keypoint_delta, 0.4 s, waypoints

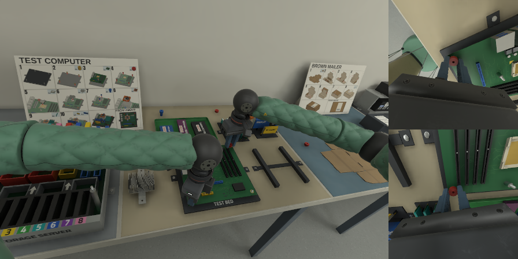R 228 533 573, 0 100 0, -93 0 -36, 20. L 71 534 311, 1 100 0, 41 0 91, 20. Base. Camera 1380, 9 64 77, 99 -14 0

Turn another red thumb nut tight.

R499500500492499469508499533 L498499501516501473480500528 B500500500
